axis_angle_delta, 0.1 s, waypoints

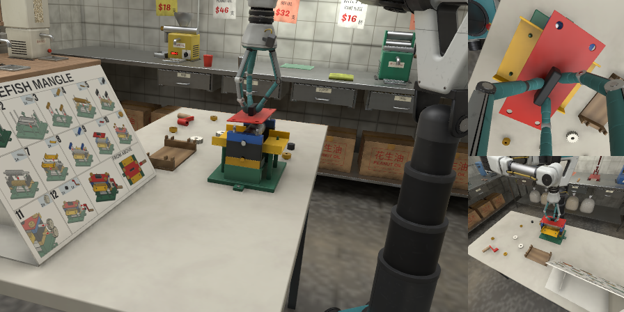R 425 -190 181, 0 0 -100, 82 -57 0, 26, tips 0 -9 199, 21 13 200, -22 13 201. Base. Camera 823 756 413, -33 -88 -34, -94 33 6

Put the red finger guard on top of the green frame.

position: -0.2 0.2 -1.5; rotation: -0.91 -0.39 0.13 3.6; gripper: 1.3; thumb: 0.0 1.2 -0.5; index: -0.2 -0.9 -0.1; middle: 0.1 -0.9 -0.1
base: 0.0 0.0 0.0
